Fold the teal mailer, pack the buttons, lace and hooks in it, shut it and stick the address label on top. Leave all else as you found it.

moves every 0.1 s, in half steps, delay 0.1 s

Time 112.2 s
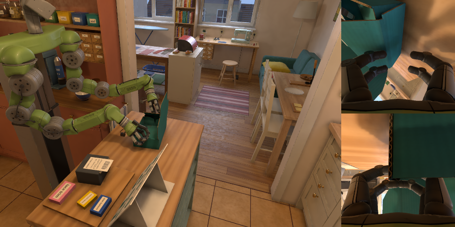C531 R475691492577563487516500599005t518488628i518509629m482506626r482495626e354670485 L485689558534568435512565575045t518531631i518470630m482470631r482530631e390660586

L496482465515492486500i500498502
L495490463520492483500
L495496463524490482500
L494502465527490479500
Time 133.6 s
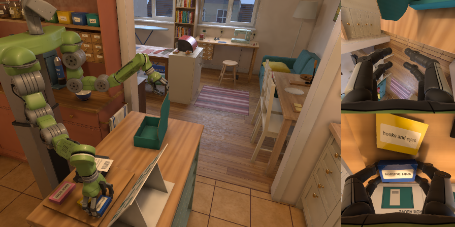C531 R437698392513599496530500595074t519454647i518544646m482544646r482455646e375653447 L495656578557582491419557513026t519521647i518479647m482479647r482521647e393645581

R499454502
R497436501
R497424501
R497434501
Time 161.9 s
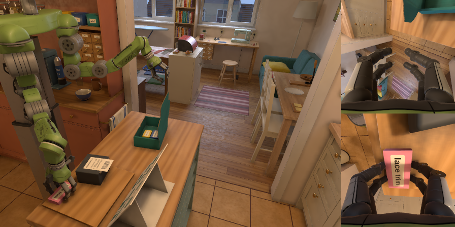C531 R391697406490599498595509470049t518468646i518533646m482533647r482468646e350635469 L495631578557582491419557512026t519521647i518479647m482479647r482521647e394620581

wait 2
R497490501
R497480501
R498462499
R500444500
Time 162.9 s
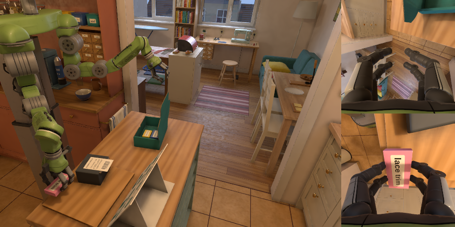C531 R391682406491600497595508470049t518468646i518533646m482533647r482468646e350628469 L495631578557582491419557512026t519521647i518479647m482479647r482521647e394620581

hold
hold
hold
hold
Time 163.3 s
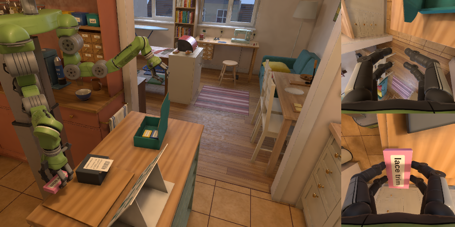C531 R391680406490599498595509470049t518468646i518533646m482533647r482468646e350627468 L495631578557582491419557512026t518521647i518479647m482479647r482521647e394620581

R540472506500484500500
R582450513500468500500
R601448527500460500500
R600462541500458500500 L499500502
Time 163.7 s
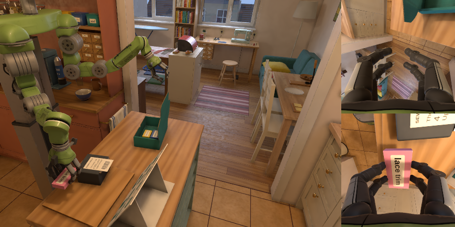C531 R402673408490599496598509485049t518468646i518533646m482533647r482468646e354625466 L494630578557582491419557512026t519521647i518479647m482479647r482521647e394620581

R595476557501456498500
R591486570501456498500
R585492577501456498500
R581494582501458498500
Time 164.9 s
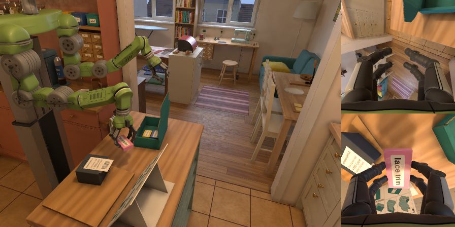C531 R451670463496599490575510565049t518468646i518533646m482533647r482468646e376621477 L495631578557582491419557512026t519521647i518479647m482479647r482521647e394620581

R552504604503466499500
R554504603503466499500
R554504603503466499500
R555504601501466498500
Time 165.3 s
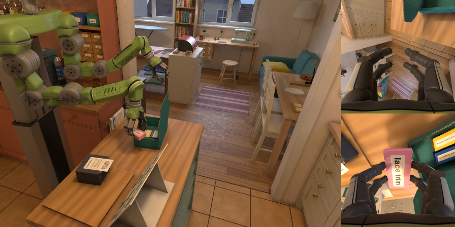C531 R463671486499599490556509582049t518468646i518533646m482533647r482468646e386620485 L495631578557582491419557512026t519521647i518479647m482479647r482521647e394620581

R555504599501464498500
R555504599501464498500
R555508599503464499500
R553516594503466499500
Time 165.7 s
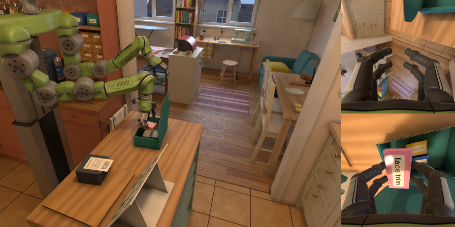C531 R475672508501599489533510594049t518468646i518533646m482533647r482468646e397616495 L495631578557582491419557512026t519521647i518479647m482479647r482521647e393620581

R539550569501476496500
R522582538501486496500
R507582513
R501560498
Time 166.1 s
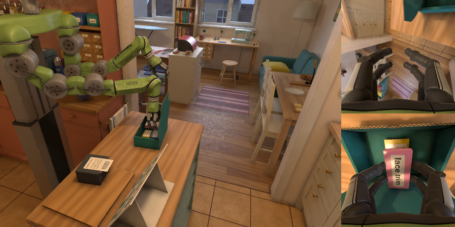C531 R483685521502599490517510598049t518468646i518533646m482533647r482468646e407614504 L495631579557582491419557512026t518521647i518479647m482479647r482521647e393620581

R498544493
R497532495
R497518497
R496506499
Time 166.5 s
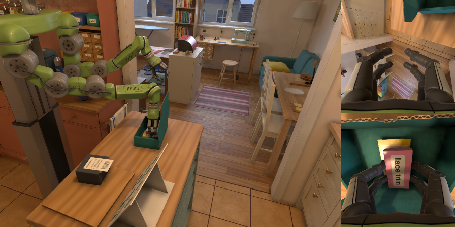C531 R483694521503599490517509598049t518468646i518533646m482533647r482468646e408617504 L495631578557582491419557512026t518521647i518479647m482479647r482521647e393620581

hold
hold
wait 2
L497498495
hold
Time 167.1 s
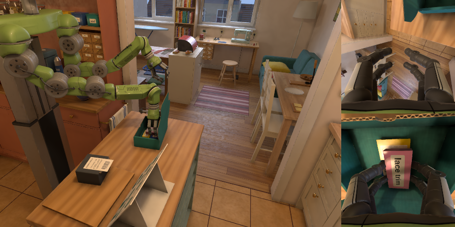C531 R483694521504600491518508598049t518468646i518533646m482533647r482468646e408617504 L495631578557582491419557512026t519521647i518479647m482479647r482521647e393620581

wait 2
Rt500506499i500491499m500491499r500508499
Rt500499500i500499500m500499500r500501500
Ri500501500m500501500r500499500
Rt500499500i500502500m500502500r500499500
Rt500498500i500502500m500502500r500498500
Rt500497500i500502500m500502500r500498500
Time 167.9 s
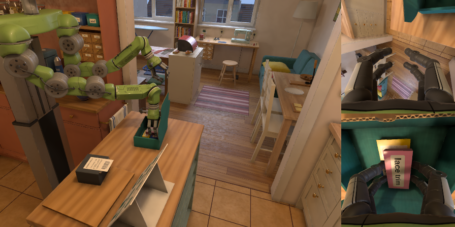C531 R483694521503600491518509598053t518466647i518535647m482535647r482466646e408618504 L495631578557582491419557512026t518521647i518479647m482479647r482521647e393620581

Rt500493500i500507500m500507500r500493500
Ri500506500m500506500r500494500
Rt500496500i500503500m500504500
hold
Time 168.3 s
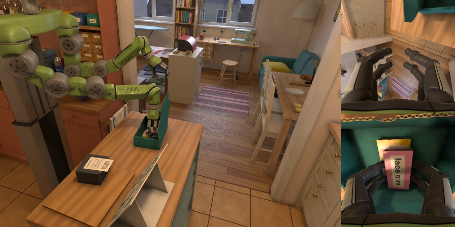C531 R483695521503599491518509598066t518460647i518541647m482541647r482460647e408618504 L495631578557582491419557512026t519521647i518479647m482479647r482521647e393620581

R496492499
R497480497
R495456496
R494422494
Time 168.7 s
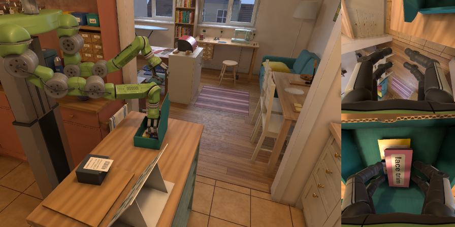C531 R483692521503599491518509598066t518459647i518541647m482541647r482459646e408617504 L495631578557582491419557512026t519521647i518479647m482479647r482521647e393620581

R489420480508500496500 L493500481501502498500
R479448460519502487500 L488504452501502496500e497520482
R468474442529504482500 L485506428499502496500e493526475
R458486424537504476500 L483508413500502494500e488520471
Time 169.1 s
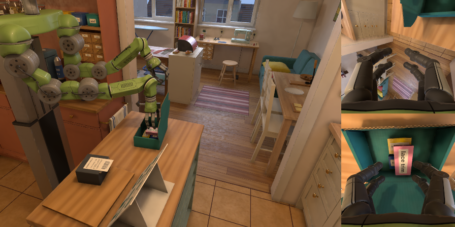C531 R480679516510599499519499598066t518459647i518541647m482541647r482459646e401619499 L494632572558581491420559513026t518521647i518479647m482479647r482521647e393622580

R452494410545504470500e445542456 L486506404500504494500e489516469
R449502402548504467500 L490504398
R450502405549506465500 L497498401
R463504436532504477500 L503496403499500504500
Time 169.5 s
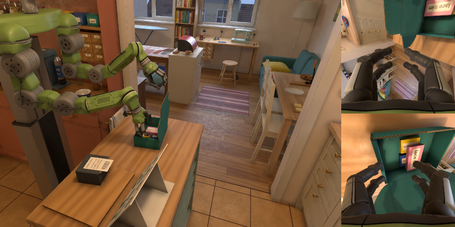C531 R473677500529592526518468593066t518459647i518541647m482541647r482459646e378631483 L492633554560579489422561515026t519521647i518479647m482479647r482521647e391625573

R487500475 L507490402501500504500
L511490403501500504500
L512490407499500504500
L505490437
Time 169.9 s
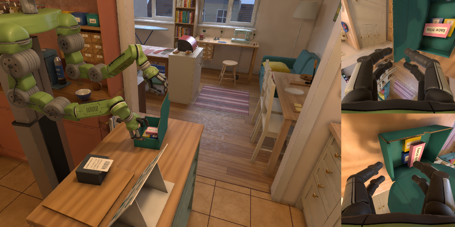C531 R469677492538584538515453587066t518459647i518541647m482541647r482459646e369636479 L494631529557581490420558515026t519521647i518479647m482479647r482521647e396620563

L498494474500502500500
L494496498500502500500
hold
hold
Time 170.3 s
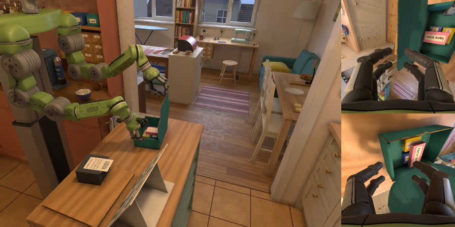C531 R469677492538584538515453587066t518459647i518541647m482541647r482459646e369636479 L494630523557582490420557515026t519521647i518479647m482479647r482521647e398617559

hold
hold
R500500500 L501502504
hold
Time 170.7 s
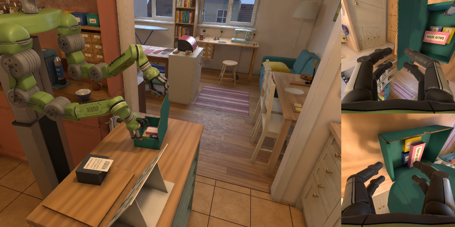C531 R469678492538584538516453587066t518459647i518541647m482541647r482459646e369636479 L494631524557582490420557515026t519521647i518479647m482479647r482521647e398617559

L497500503
L497498503
hold
Rt500501500m500499500r500501500
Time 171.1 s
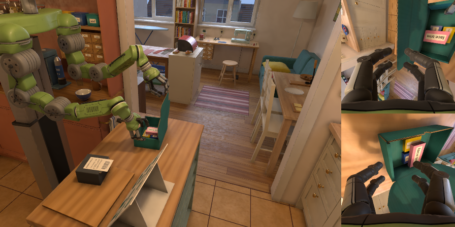C531 R469677492538584538515453587066t518459647i518541647m482541647r482459646e369636479 L495631524557582490420558515026t519521647i518479647m482479647r482521647e398618560

R497512501t500506500i500494500m500494500r500506500 L502504501
R497530503t500512500i500488500m500488500r500512500 L506514500
R495544503t500512500i500488500m500488500r500512500 L509522499
R495546503t500511500i500488500m500488500r500512500 L509522499
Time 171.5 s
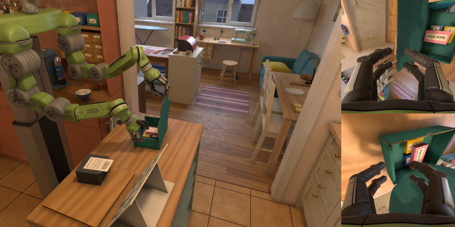C531 R469682493538584538515453587051t518467647i518534647m482534647r482466647e369637479 L496633524556582490420557515026t519521647i518479647m482479647r482521647e399618560

R497546501t500503499i500495499m500495499r500505499 L508524500
R497546501t500508498i500489497m500489497r500511497 L506522500
R497534501t500501500i500499500m500498500r500501500 L502518501
R497514501t500505499i500494499m500494499r500506499
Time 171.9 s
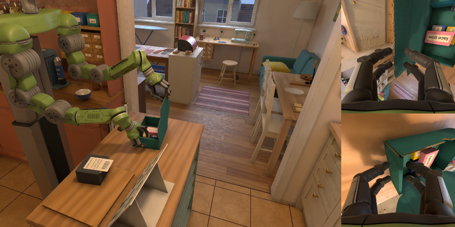C531 R468692493538584538516453587031t518476645i518523645m482523645r482477645e368640479 L498638524556582490420557515026t519521647i518479647m482479647r482521647e399620560

Rt500498501i500503501m500502501r500497501
Rt500499501i500501501r500498501e500530500
Re503528499
Ri500501501r500499501
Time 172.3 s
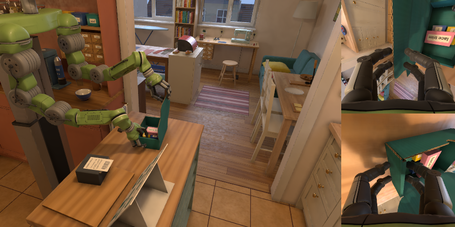C531 R468693493538584538515453587032t518476646i518524646m482523646r482476646e368642479 L498639524557582490420558515026t518521647i518479647m482479647r482521647e399621560

hold
hold
hold
hold
R496498501 L494496500
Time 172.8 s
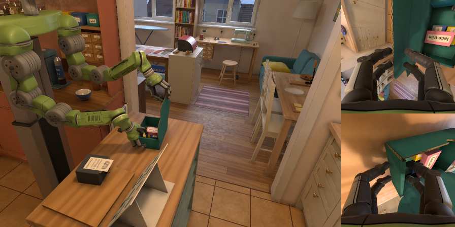C531 R468693493538584538515453587033t518475647i518524647m482524646r482475647e368645479 L498639524556582490420557515026t519521647i518479647m482479647r482521647e399621560

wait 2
R498498499
hold
Rt500503500i500497500m500498501r500503500 Lt500497500i500503500m500503500r500497500
Rt500505500i500495500m500496501r500505500 Lt500495500i500506500m500505500r500495500
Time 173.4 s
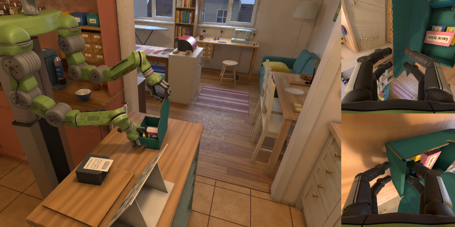C531 R468693493538584538515453587033t518475647i518524647m482524646r482476647e367645479 L498639524557582490420557515026t519521647i518479647m482479647r482521647e399621560

Rt500505500i500494500r500505500 Lm500505500r500495500
Rt500505500i500494500m500494500r500505500 Lt500495500i500506500m500505500r500495500
R497498501t500505500i500494500m500494500r500505500 Lt500495500i500506500m500505500r500495500
Rt500501500i500494500m500494500r500505500 Lt500495500i500506500m500506500r500495500
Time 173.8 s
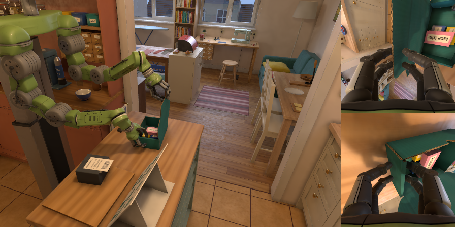C531 R468693493538584538515453587023t518480647i518519647m482520647r482480647e367645479 L498639524557582490420557515015t519516647i518484647m482484647r482516647e399621560

Ri500494500m500494500r500505500 Lt500495500i500506500m500506500r500495500
Ri500494500m500494500r500505500 Lt500495500i500506500m500506500r500495500
Ri500494500m500493500r500505500 Lt500495500i500506500m500506500r500494500
Ri500494500m500499499r500505500 Lt500501500i500501499m500501500r500497500
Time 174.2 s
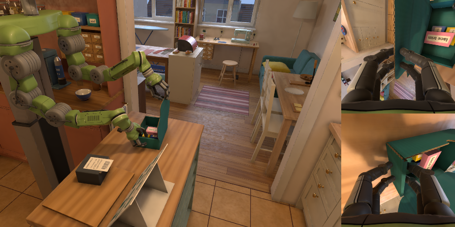C531 R468693493538584538515453587015t518481647i518512647m482514647r482486647e367645479 L498639524557582490420557515004t519510647i518490647m482490647r482511647e399621560

Ri500494500r500501500 Lt500489494i500518490m500517491r500484491
Rt500507497i500492496m500488495r500509496 Lt500478487i500533478m500532479r500469480
Rt500519492i500476486m500471486r500525487 Lt500470481i500542468m500541469r500459469
Rt500528485i500463473m500458473r500538474 Lt500472483i500540471m500539471r500460471
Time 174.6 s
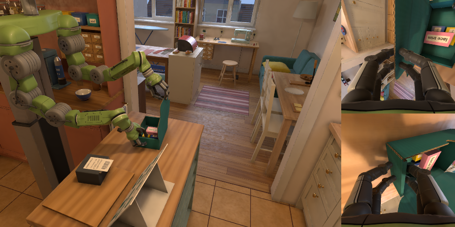C531 R468693493538584538515453587011t518481647i518508648m482514647r482488647e367645479 L497639524556582490419557515000t519508646i518492646m482492646r482509647e399621559

Rt500529484i500461470m500456469r500541470 Lt500473483
Rr500541471
Rt500526486i500461470
hold
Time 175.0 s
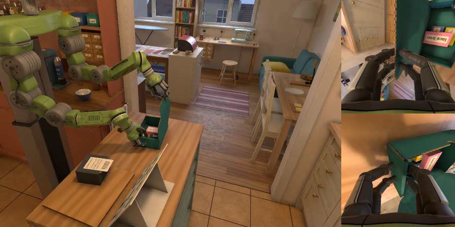C531 R468693493538584538515454588005t518486645i518507646m482512647r482489646e367645479 L497639524556582490419557515000t519507645i518493646m482493646r482508646e399621559

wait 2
R498498499504502499500 L495496503
R498502499 L479496506499500496500
R496504501 L462500507498500493500
L460506508497500489500
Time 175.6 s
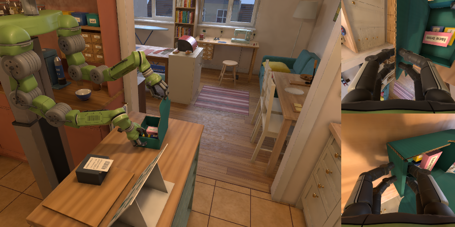C531 R468693493539584538516454587005t518486645i518507646m482512647r482490646e367645479 L497639524556582490419557515000t519507645i518493646m482493646r482508646e398622560

R494502500 L464512508498500485500
L469520507497500482500
Rm500456468 L471528506496500478500
L473538506496500474500
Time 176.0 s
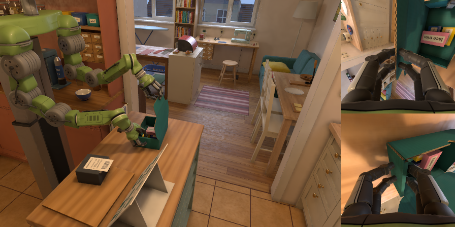C531 R468693493539584537516454587005t518486645i518507646m482512647r482490646e367645479 L489640525564576488426565514000t519506645i518494645m482494645r482507646e388629563

L475548505494498471500
L480558504495498469500
L487562502495500467500
L493554502494500465500m500536474
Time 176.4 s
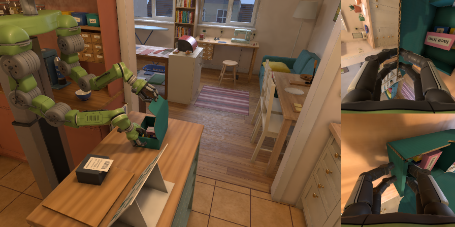C531 R468693493539584537516454587005t518486645i518507646m482512647r482490646e368645479 L484644526578561486440579511000t519506645i518494645m482494645r482506645e373641570

L496546501494500465500t500472482i500536475m500535476r500462471
L497544501497500470500
L500542500498500474500
L502540501498500480500
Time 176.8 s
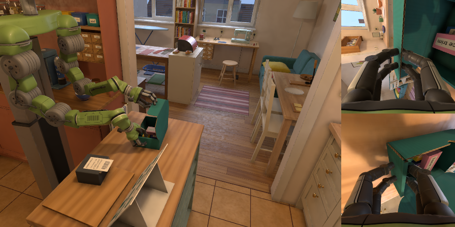C531 R468693493539584537516454587005t518486645i518507646m482512647r482490646e368645479 L483651527592534483466594506000t519508646i518495644m482495644r482508646e362650576

L502536501498500485500t500472481r500461470
L500530500
Rt500525487m500455467 L500526500501500503500
hold
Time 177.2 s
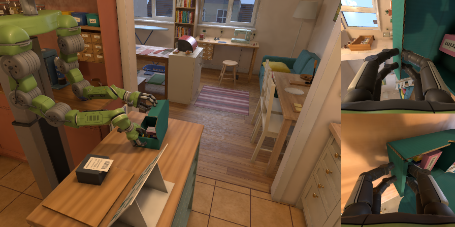C531 R468693493539584537516454587005t518486645i518507646m482512647r482490646e368645479 L483653526596520482481598504000t519508646i518495644m482495644r482508647e359654578

hold
R500500500500500500500 Lt500471481r500460469
hold
hold
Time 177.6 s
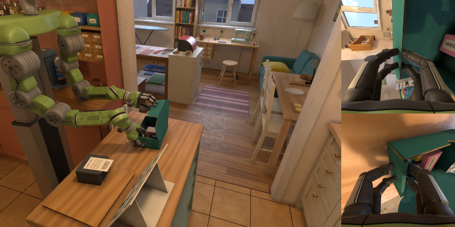C531 R468693493539585537516455588005t518486645i518507646m482511647r482490646e368645479 L483653526596519482481598504000t519508646i518495644m482495644r482508646e358654578

hold
R500500500500500500500
hold
hold
